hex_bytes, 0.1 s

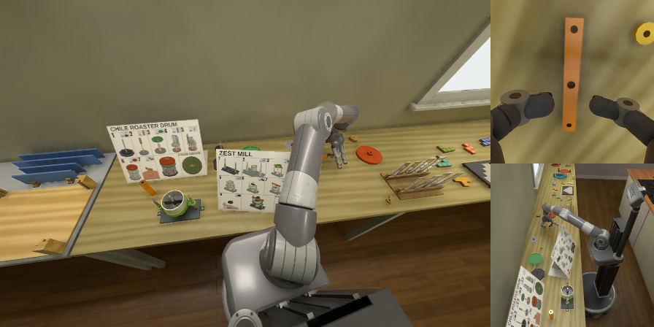R 495 756 686, 0 100 0, 55 0 -84, 35, tips 0 -31 158, 30 120 161, 0 28 160, -30 125 156. Base. Head -16 52. Camera 826, 0 78 62, 100 0 0

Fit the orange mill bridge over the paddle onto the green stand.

7817FE899800800800C47800800800800800800800800800800800800800800800800800
